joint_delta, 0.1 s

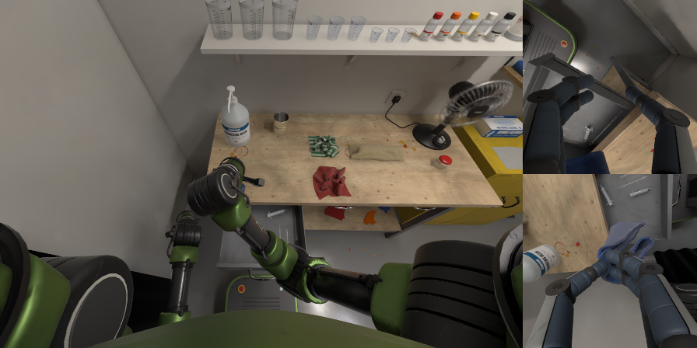R joints -59 16 129 -52 -108 -146, 392 71 1272, 24 -4 -97, -96 17 -24, 0, tips 0 -10 144, 12 3 147, -12 5 147. L joints 2 -31 122 -27 -50 -143, 350 279 982, 12 7 -99, 86 50 14, 40, tips 0 29 146, 12 -28 147, -12 -29 146. Torso joints 823. Base. Head 0 58. Camera 101 2 1815, 53 0 -85, 0 -100 0

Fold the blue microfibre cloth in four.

R497497501503508499500t500530481i500473484m500475484 L500500500500500500499t500500500i500500500m500500500 B500500500
